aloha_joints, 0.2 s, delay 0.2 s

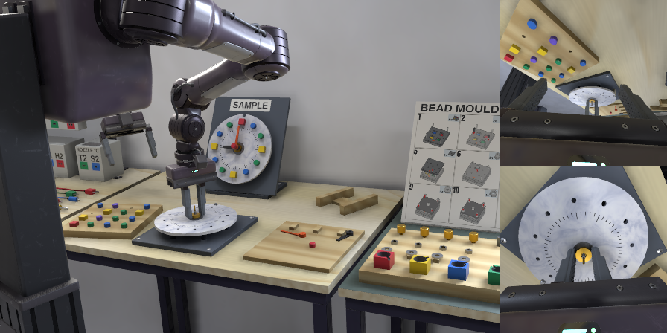R joints 70 -5 -109 79 -69 -16 -80, 346 92 56, 0 0 -100, -96 26 0, 24. L joints 93 78 -123 90 -62 34 -3, 369 378 144, -14 -53 -84, 97 -26 0, 110. Torso joints 886. Base. Camera -530 -1083 571, 65 71 -27, 73 -68 -7
[1.619, 1.355, -2.143, 1.567, -1.078, 0.585, -0.058, 1.00, 1.229, -0.091, -1.906, 1.385, -1.208, -0.281, -1.394, 0.22, 0.886, 0.000, 0.000, 0.000]

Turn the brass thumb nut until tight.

[1.617, 1.353, -2.144, 1.564, -1.075, 0.587, -0.058, 1.00, 1.140, -0.065, -1.800, 1.355, -1.278, -0.377, -0.604, 0.00, 0.886, 0.000, 0.000, 0.000]
